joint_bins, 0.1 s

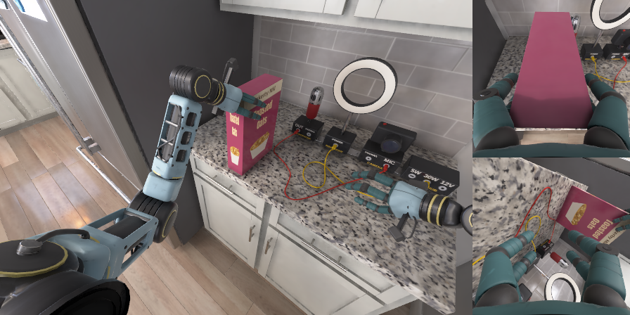R joints 23 25 -11 103 70 -71 -68, 562 -112 138, 44 76 -48, -21 61 77, 49, tips 19 -33 131, 19 33 131, -19 33 131, -19 -33 131. L joints 39 16 1 106 27 -89 85, 636 251 258, 80 -21 -56, -25 -97 0, 97, tips 18 56 131, 19 -56 131, -19 -56 131, -19 56 131. Torso joints 764. Base. Camera 129 36 554, 66 32 -68, 43 -90 0

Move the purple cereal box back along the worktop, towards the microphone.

128 128 128 128 128 128 128 113 128 128 128 128 128 128 128 128 128 128 128 128 128 129 129 130 129 126 128 220 128 128 128 128 128 128 128 128 128 128 128 128 128 128 128 128
